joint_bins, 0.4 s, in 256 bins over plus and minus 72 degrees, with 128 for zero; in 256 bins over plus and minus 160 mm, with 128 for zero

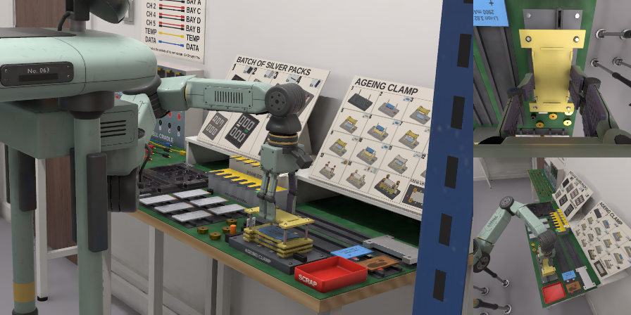R joints -52 108 75 121 67 93 19, 601 -88 908, 0 0 -100, -100 3 0, 55. Torso joints 582. Base. Camera -547 -1298 1424, 63 74 -23, 77 -64 4

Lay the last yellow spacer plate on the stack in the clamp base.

128 125 134 131 134 124 127 97 128 128 128 128
